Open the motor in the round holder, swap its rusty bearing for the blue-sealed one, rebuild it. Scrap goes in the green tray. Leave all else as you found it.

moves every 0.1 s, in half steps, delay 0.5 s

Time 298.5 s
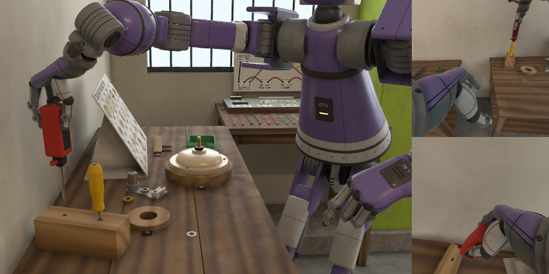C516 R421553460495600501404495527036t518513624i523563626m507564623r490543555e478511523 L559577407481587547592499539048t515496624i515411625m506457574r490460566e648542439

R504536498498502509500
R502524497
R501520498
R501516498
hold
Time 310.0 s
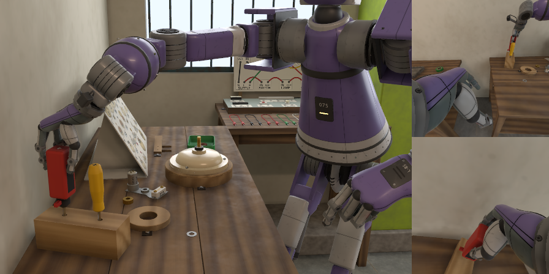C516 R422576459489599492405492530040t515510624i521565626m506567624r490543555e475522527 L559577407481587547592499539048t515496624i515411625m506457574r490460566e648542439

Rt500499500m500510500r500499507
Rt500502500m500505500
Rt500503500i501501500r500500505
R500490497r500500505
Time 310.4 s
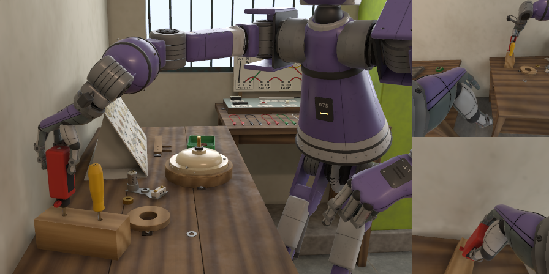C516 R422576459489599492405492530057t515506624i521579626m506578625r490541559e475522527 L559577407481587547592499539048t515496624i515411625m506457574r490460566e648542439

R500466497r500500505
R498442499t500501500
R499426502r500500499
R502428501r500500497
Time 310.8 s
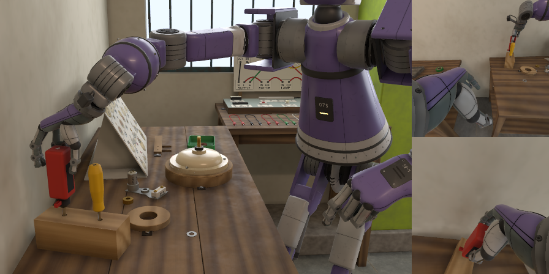C516 R422576459489599492405492530063t515507624i523585625m506585625r490540565e475522527 L559577407481587547592499539048t515496624i515411625m506457574r490460566e648542439

R500438500
R500460500r500500498
R500480500
hold
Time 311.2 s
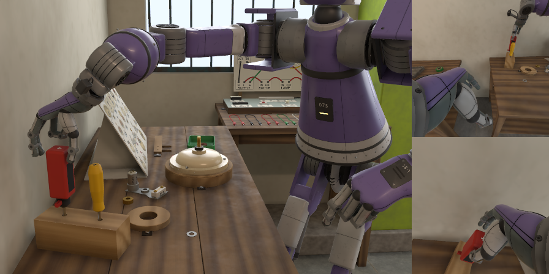C516 R422564459489599492405492530062t515508624i524585625m506585625r490540569e475517527 L559577407481587547592499539048t515496624i515411625m506457574r490460566e648542439

hold
R500474500
R502450501500498500500
R511450506500488500500
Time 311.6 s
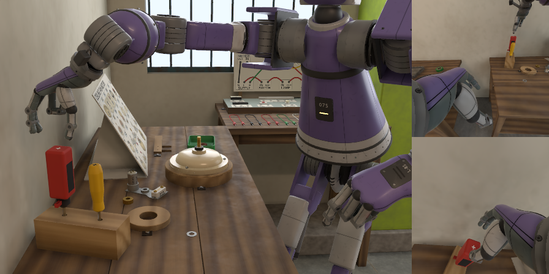C516 R422557459489599492405492530062t515508624i524585625m506585625r490540566e475513527 L559577407481587547592499539048t515496624i515411625m506457574r490460566e648542439

R521470511501476498500
R529482518503468500500
R533490520504466498500
R534492521504464498500
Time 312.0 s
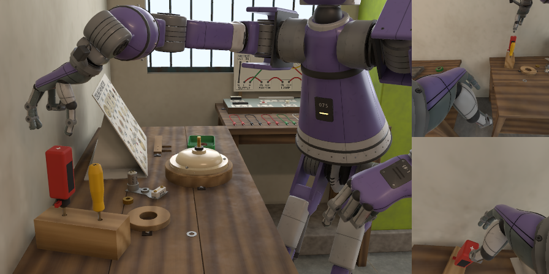C516 R422551459489599492405492530062t515508624i524585625m506585625r490540566e475510527 L559577407481587547592499539048t515496624i515411625m506457574r490460566e648542439

R535492520504462498500
R537494521504462498500
R537496521504462498500
R535494520504462498500
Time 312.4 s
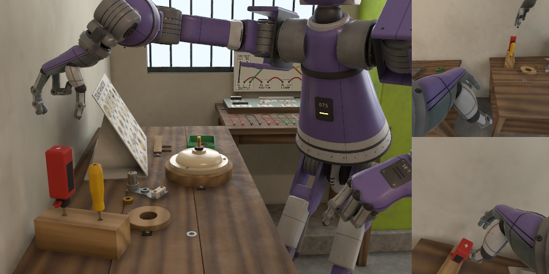C516 R428547463491599492401492507062t515508624i524585625m506585625r490540566e470508538 L559577407481586547592499539048t515496624i515411625m506457574r490460566e648542439

R535494520504462498500
R535492520504462498500
R535492520504462498500
R534492521504462498500
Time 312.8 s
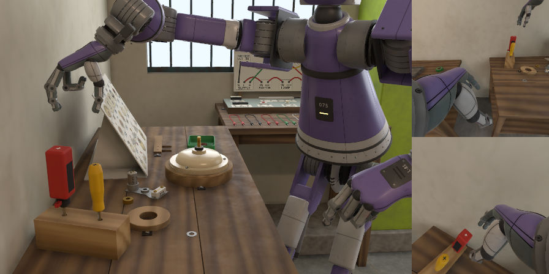C516 R436545467494600493403492479062t515508624i524585625m506585625r490540566e467507550 L559577407481586547592499539048t515496624i515411625m506457574r490460566e648542439

R534494521504464498500
R535494520504464498500
R537494518504464498500
R535494520504462498500
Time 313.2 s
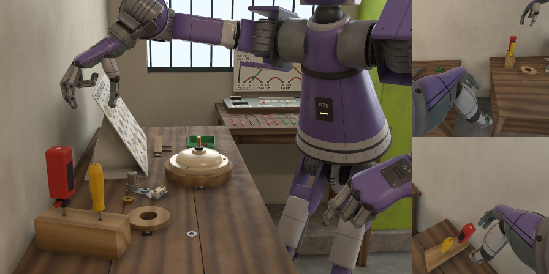C516 R443544471496600494412494453062t515508624i524585625m506585625r490540566e465508560 L559577407481586547592499539048t515496624i515411625m506457574r490460566e648542439

R535494520504462498500
R535494520504462498500
R535494520504462498500
R535494520504464498500
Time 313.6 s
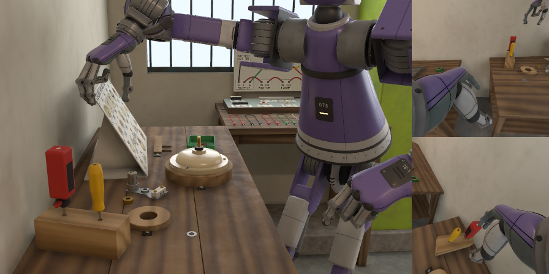C516 R450543475498600496425496434062t515508624i524585625m506585625r490540566e465508568 L559577407481586547592499539048t515496624i515411625m506457574r490460566e648542439

R534494518504466498500
R519496512501478498500
R506498505
hold
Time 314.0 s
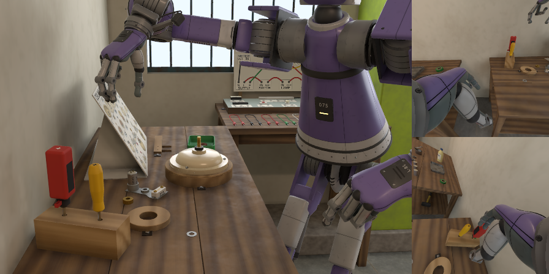C516 R458541480499600499449498414062t515508624i524585625m506585625r490540566e465509574 L559577407481586547592499539048t515496624i515411625m506457574r490460566e648542439

hold
Li500499500m500500501
Lt500504501i502495501m499499512
Lt500509500i505489500m498488533
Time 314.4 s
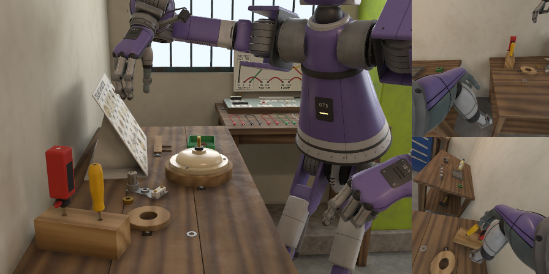C516 R462540482500600499460499408062t515508624i524585625m506585625r490540566e465510578 L559577407481587547592499539048t515496624i515411625m506457574r490460566e648542439

Lt500514499i506489500m499459547
Lt500512498i507489498m501445539
Lm502450518
Lm502471503
hold
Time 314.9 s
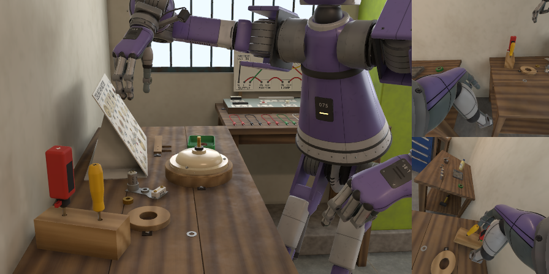C516 R462540482500600499460499408062t515508624i524585625m506585625r490540566e465509577 L559577407481587547592499539060t515502625i518403626m505453597r490460566e648542439

hold
B499500497
B496498490
B491496479
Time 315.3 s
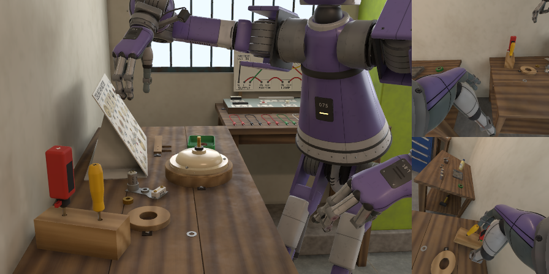C516 R462540482500600499460499408062t515508624i524585625m506585625r490540566e465509577 L559577407481587547592499539096t515512623i524394624m506396626r490460566e648542439

B487494467
B482493455
B478491445
B474490437
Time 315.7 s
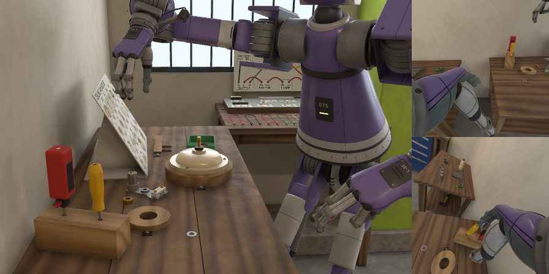C516 R461541483500600500459500409062t515508624i524585625m506585625r490540566e466509579 L558577407482586547593499538096t515512623i524394624m506394625r490460566e647542439

B472489431
B470489425
B467489420
B467488419
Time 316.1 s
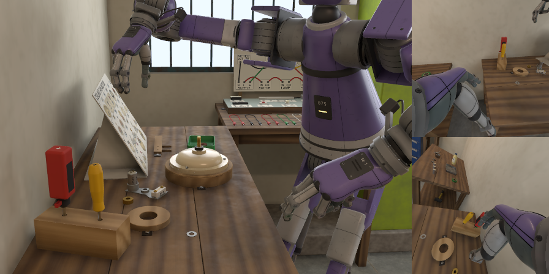C516 R456541511500600500446500416062t515508624i524585625m506585625r490540566e473509601 L541577422489586549597499524096t515512623i524394624m506394625r490460566e635542440

B467488419
B468488420
B468489422
B470489425
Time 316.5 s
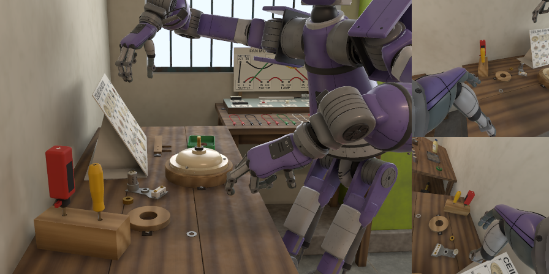C516 R455541548500600499431499427062t515508624i524585625m506585625r490540566e491510637 L521577445499586550600499505096t515512623i524394624m506394625r490460566e616542445

B472490432
B476491442
B480492449
R500500497 B485493460
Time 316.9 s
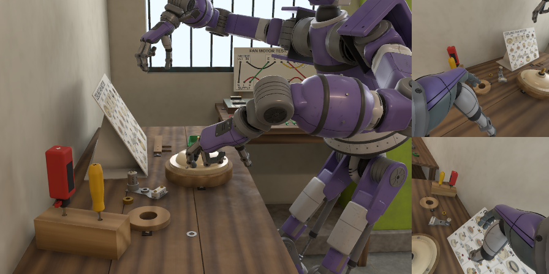C516 R464541592500600499416499445062t515508624i524585625m506585625r490540566e519510671 L505577476510586549598499482096t515512623i524394624m506394625r490460566e597542455

B489495471
B493497483
hold
hold
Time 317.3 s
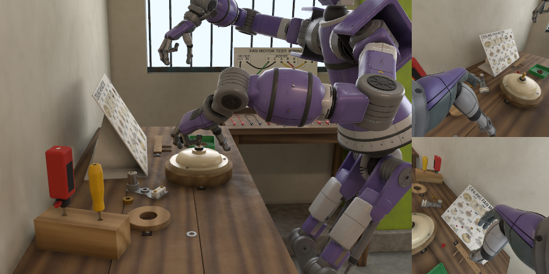C516 R480540627499600499407499462062t515508624i524585625m506585625r490540566e546510692 L497577505519587546593499463096t515512623i524394624m506394625r490460566e584542465

hold
hold
hold
hold
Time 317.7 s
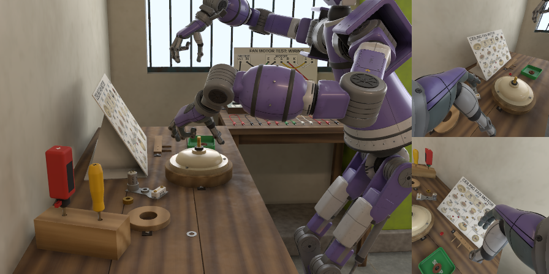C516 R484540634499600499406499466062t515508624i524585625m506585625r490540566e556510697 L496577512521587545591499459096t515512623i524394624m506394625r490460566e580542469

hold
L489508504496500502500t500499500i500504501m500501500
L480516510491500505500t500494501i500510501m500506500
L475518513490500507500t500489501i500515501m500511500
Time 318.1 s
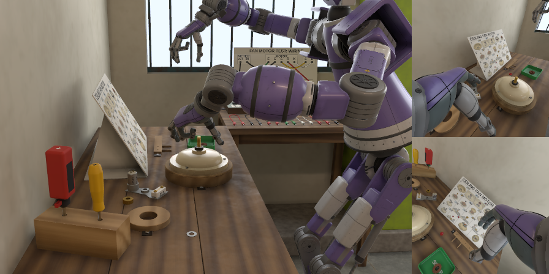C516 R483540634500600500406499466062t515508624i524585625m506585625r490540566e555509697 L496577512521587545591499459096t515512623i524394624m506394625r490460566e580542469

L476518512488500509500t500485501i500513500m500512500
L475520513487500507500t500487500i500512500m500512500
L475522513487502507500t500488500i500512500m500512500
L471522515485502509500t500487500i500512500m500512500
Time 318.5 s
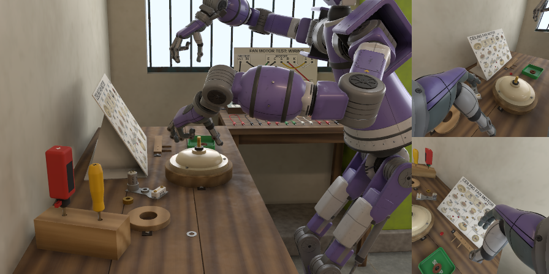C516 R483540634500600500406499466062t515508624i524585625m506585625r490540566e555509697 L493579513519589542591499459094t515509624i524401625m506398625r490460566e578543470

L469524514485500509500t500486500i500512500m500512500
L472524514487500510500t500488500i500510500m500512500
L472524514487500510500t500491500i500505500m500511500
L472524514485500509500t500498500i500503500m500505500
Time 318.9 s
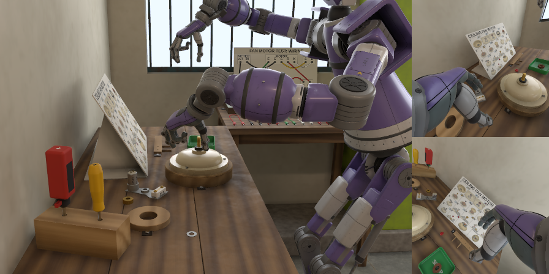C516 R483540634500600500406499466062t515508624i524585625m506585625r490540566e555509697 L488583515515593535591500459066t515494624i524416625m506411625r490460566e574544473

L471522515485500509500t500498500m500504500
L471524515485500509500i500503499m500502499
L471524515485500509500t501491498i499506499m500505498r500500498
L470524512485500509500t500498500i500501500m500501500r500500501
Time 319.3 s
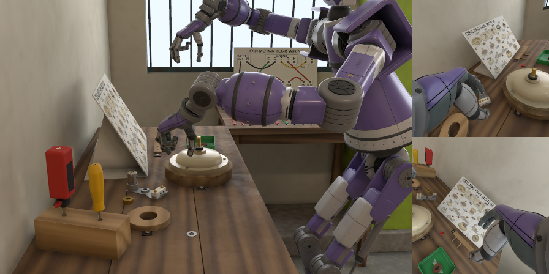C516 R483540634500600500406499466062t515508624i524585625m506585625r490540566e555509697 L482588517509596525591502458037t515479624i524428625m506426626r490460566e570546476

L472522514488500509500i500498501m500499501r500500501
L476520512490500507500t500503501m500498501
L479518511490500507500
L480518510490502507500t500501500
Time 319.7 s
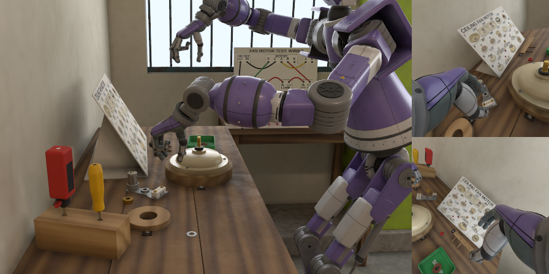C516 R483540634500600500406499466062t515508624i524585625m506585625r490540566e555509697 L475593520503599515591503458031t515477624i524431625m506430625r490460565e566548480

L481516508491502505500
L488510506494500505500
hold
hold
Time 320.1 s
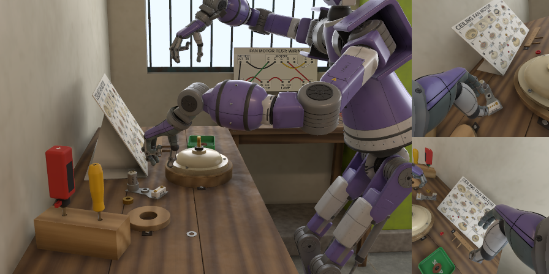C516 R483540634500600500406499466062t515508624i524585625m506585625r490540566e555509697 L469598523498600506590505457032t515476624i524430626m506430625r490460566e562550484

hold
hold
L500526503
L502552504501502498500
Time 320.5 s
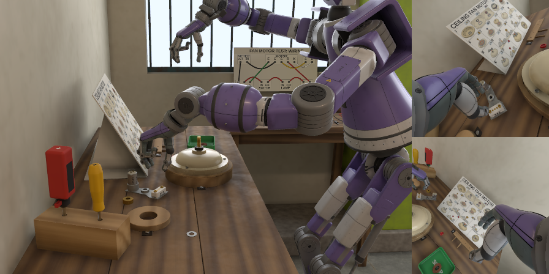C516 R483540634500600500406499466062t515508624i524585625m506585625r490540566e555509697 L467600523495600502590506457032t515476624i524430626m506430625r490460566e561551486

L502570504
L500568503500502500500e499520514
L502554501e499514512
L500536500
L500522500
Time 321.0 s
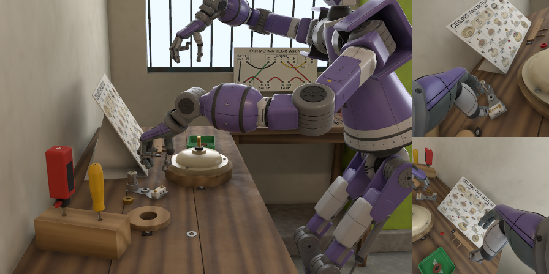C516 R483540634500600500406499466062t515508624i524585625m506585625r490540566e555509697 L467605524495600503590505456032t515477624i524430626m506430625r490460566e561553487

L500520500
L500510500
L500504500
hold
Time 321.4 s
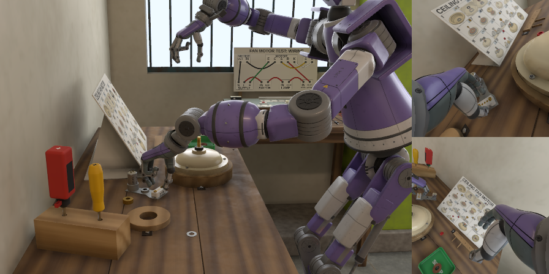C516 R483540634500600500406499466062t515508624i524585625m506585625r490540566e555509697 L467615524496600503589505455032t515477624i524430626m506430625r490460566e560556490

hold
Lt500495500i500506500m500505500
hold
Li500506500m500505500
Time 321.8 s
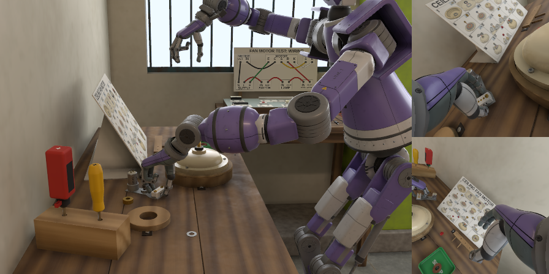C516 R483540634500600500406499466062t515508624i524585625m506585625r490540566e555509697 L467618524495600503589505455032t515477624i524430626m506430625r490460566e560558491

Lt500496500i500506500m500505500
Lt500501500i500506500m500505500
Li500504500m500505500
Lt500498500m500501500
Lt501488497i499504498m500502498r500500498
Lt502480494i498508497m500505497r500500497
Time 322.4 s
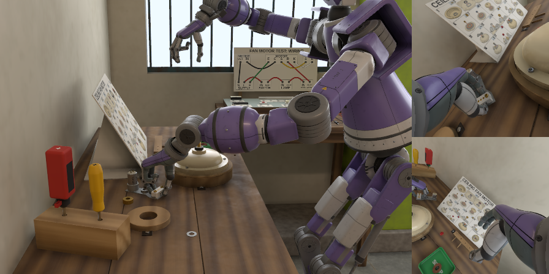C516 R483540634500600500406499466062t515508624i524585625m506585625r490540566e555509697 L467618524495600503589505455021t515472624i524436626m506436625r490460566e560558491

Lt502480494i498509497m499507497
Lt501488497i499507498m499505498r500500497
L500500500t501488497i499508497m499506498r500500497
L500498500t501487496i499509497m500507497
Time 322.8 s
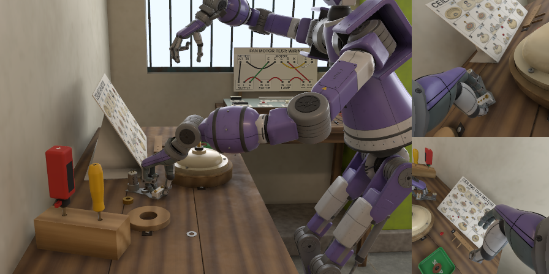C516 R483540634500600500406499466062t515508624i524585625m506585625r490540566e555509697 L467618524495600503589505455020t515474625i524439626m506439626r490460566e560558491

L500496500t502485496i499510497m500508497r500500497
L500492500t502484495
L500486500t502483495i498511497m500508497r500499497
L499478502t502481494i498511496m499509496
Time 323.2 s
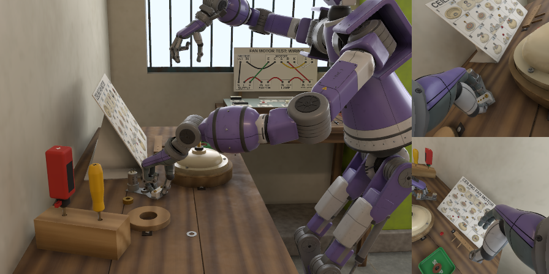C516 R483540634500600500406499466062t515508624i524585625m506585625r490540566e555509697 L467618524495600502589505455016t515469624i524439626m506438625r490460562e560557491

L499474502
L500476500t502480493i498512495m499510495r500499498
hold
L498494499
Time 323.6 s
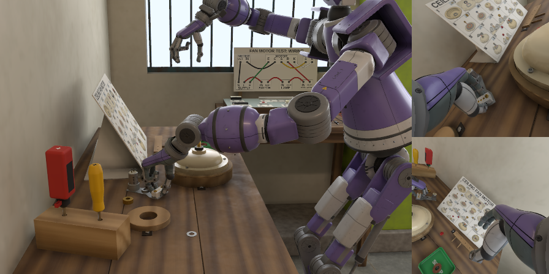C516 R483540634500600500406499466062t515508624i524585625m506585625r490540566e555509697 L468618524496600502589505455016t515469624i524440626m506439625r490459559e561557490

hold
hold
hold
L505468506500504500500
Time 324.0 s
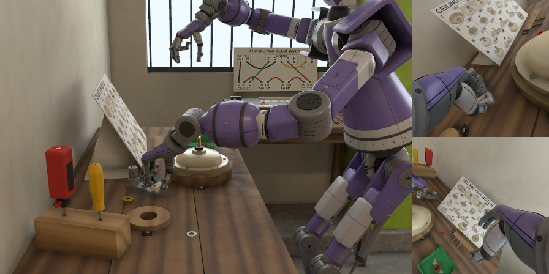C516 R483540634500600500406499466062t515508624i524585625m506585625r490540566e555509697 L468613524496600502589505455015t514469624i524440625m506439625r490458557e561556489

L509434512500508500500
L512408514499512502500
L515402517498514499500t504480494r500499500
L515394519498516499500
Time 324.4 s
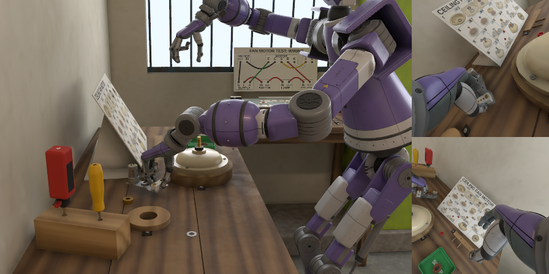C516 R483540634500600500406499466062t515508624i524585625m506585625r490540566e555509697 L467613524496600502589505455015t514469624i524440625m506439625r490458556e561556489

L517400521500516497500e491458485
L520422526498518499500e490464490
L525446530498522499500
L527472531500528497500
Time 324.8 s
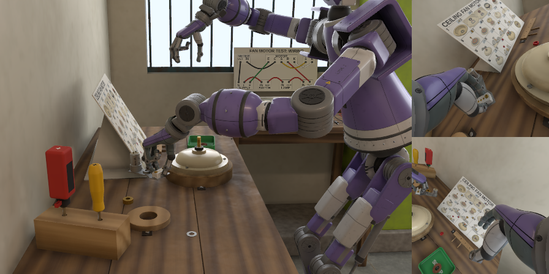C516 R483540634500600500406499466062t515508624i524585625m506585625r490540566e555509697 L469599526495600502586505450015t514469624i524440625m506439625r490458556e561550485

L527480534500532497500
L529490538497534498500
L531496542497536498500
L534498544498536496500
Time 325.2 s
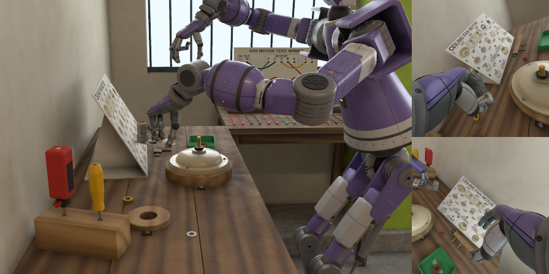C516 R483540634500600500406499466062t515508624i524585625m506585625r490540566e555509697 L473581531497600501580503440015t515469624i524440625m506439625r490457556e559543483

L534498541498534496500
L535498542497536498500
L534500541497536498500
L534500541498534496500
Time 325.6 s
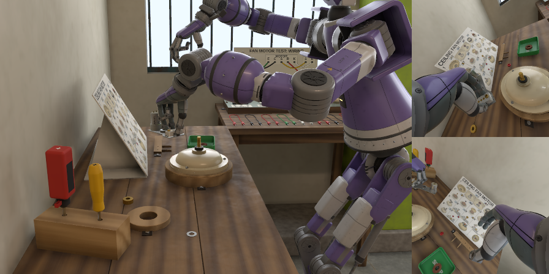C516 R483540634500600500406500466062t515508624i524585625m506585625r490540566e555509697 L479578538499600499564501423015t515469624i524440625m506439625r490457556e557543484

L531500539498532496500
L517498523498520499500
L507498508
hold
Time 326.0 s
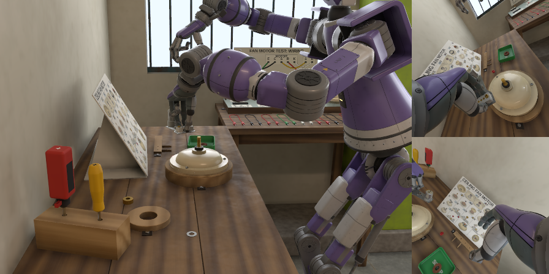C516 R483540634500600500406499466062t515508624i524585625m506585625r490540566e555509697 L487578548500600497539497408015t515469624i524440625m506439625r490457556e555543487

hold
L500500500
hold
hold
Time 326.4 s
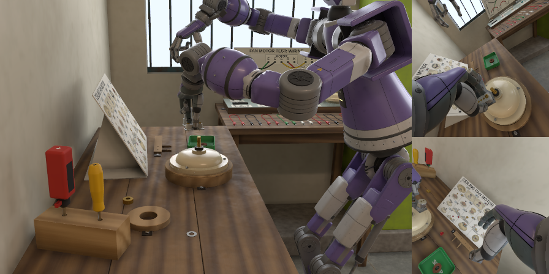C516 R483540634500600500406499466062t515508624i524585625m506585625r490540566e555509697 L491578553501600495525495403015t515469624i524440625m506439625r490457556e553543490

hold
L518510509500498500500
L535520517498496499500
L532528514
L518530506
L508526503
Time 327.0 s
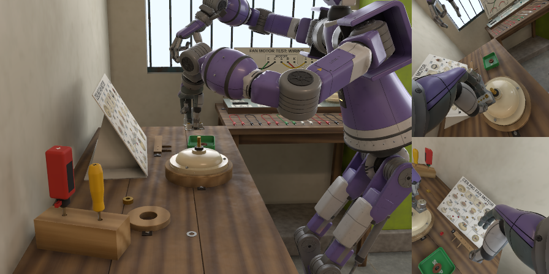C516 R483540634500600500406499466062t515508624i524585625m506585625r490540566e555509697 L492578553501600496525495403015t515469624i524440625m506439625r490457556e553544490

L502518501
L500510500
L500508500
L501506498
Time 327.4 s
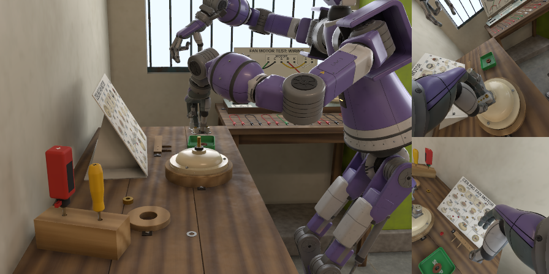C516 R483540634500600500406499466062t515508624i524585625m506585625r490540566e555509697 L497584555502600495526494404015t515469624i524440625m506439625r490457556e556546488

L501502496
L503502492
L502502491503500500500
L500506493510500503500t502479493m500508497e513502487
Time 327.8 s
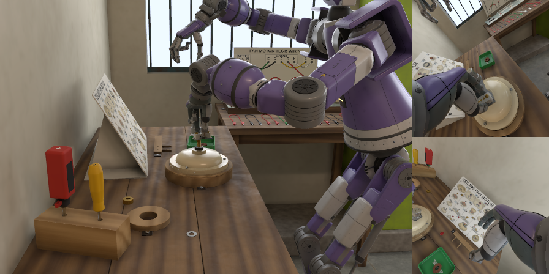C516 R483540634500600500406499466062t515508624i524585625m506585625r490540566e555509697 L497587556502600495526494404015t515469624i524440625m506439625r490457556e556548488

L500508493519500505500
L504512495522500504500
L502512497522498504500
L500512500515500504500
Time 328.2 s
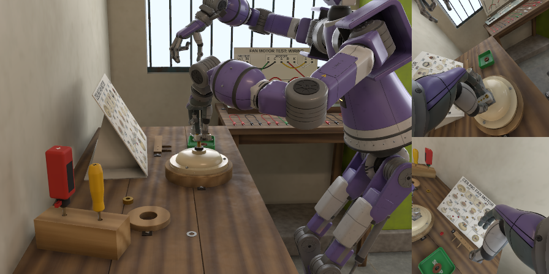C516 R483541634500600500406499466062t515508624i524585625m506585625r490540566e555509697 L498587554502600495526495404015t516469624i524440625m506439625r490457556e557548487

L499510502
hold
hold
hold
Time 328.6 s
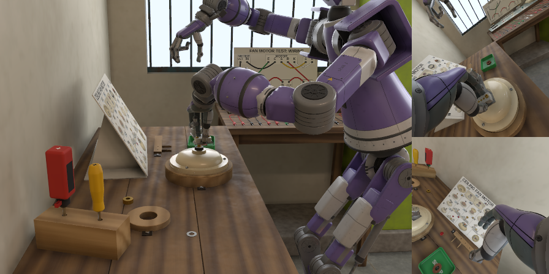C516 R483540634500600500406499466062t515508624i524585625m506585625r490540566e555510697 L498590554499600509527509404015t515469624i524440625m507439625r490457556e562551484

L502510501
L502520501
L502526501
L500524500
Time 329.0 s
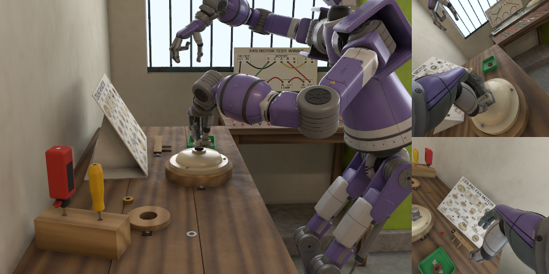C516 R483540634500600500406499466062t515508624i524585625m506585625r490540566e555510697 L498591554498599512526512404015t515469624i524440625m507439625r490457556e563552484

L500514500
hold
hold
L502502501t501489497i498506498m500505498
Lt499500500i500501500m500501500
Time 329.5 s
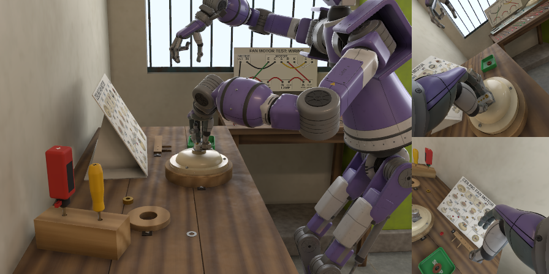C516 R483540634500600500406499466062t515508624i524585625m506585625r490540566e555510697 L498595554498599512526512404015t515469624i524440625m507439625r490457556e564554485

Lt500501500i500499500m500499500
Lt500501500i501498500m500498500
Lt500501500i500497500m500497500
Lt500502500i500497500m500497500
